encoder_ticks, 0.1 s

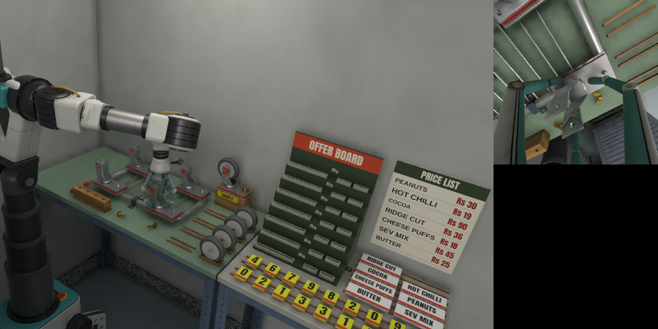R joints 94 73 -119 114 -102 70 14, 366 -339 60, -3 -6 -100, -87 -50 6, 62, tips 0 -37 199, 32 19 199, -33 19 199. Torso joints 422. Base. Camera -736 -1220 981, 81 38 -45, 49 -86 13
3117,2880,694,3349,888,2844,2206,62,0,-37,199,32,19,199,-33,19,199,422,0,0,2048

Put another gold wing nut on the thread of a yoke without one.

3125,2886,698,3355,894,2856,2203,62,0,-37,199,32,19,199,-32,19,199,422,0,0,2048
